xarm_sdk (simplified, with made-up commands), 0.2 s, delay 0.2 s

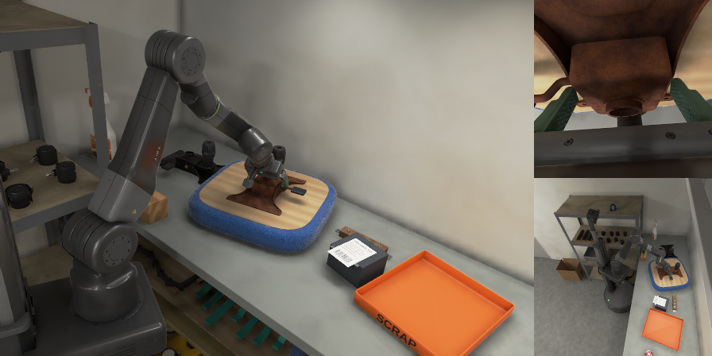R 622 245 1035, 48 38 -79, -62 78 0, 107. Base. Camera -21 -822 1711, 45 76 -47, 88 -46 9
arm.set_servo_cartesian([621.8, 245.3, 1035.0, -179.9, 37.8, -141.5])
arm.set_gripper_position(829)
base.move(0.0, 0.0, 0.0)

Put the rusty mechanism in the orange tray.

arm.set_servo_cartesian([627.7, 250.4, 1025.4, -179.9, 38.0, -141.5])
base.move(-0.1, -0.1, 0.0)
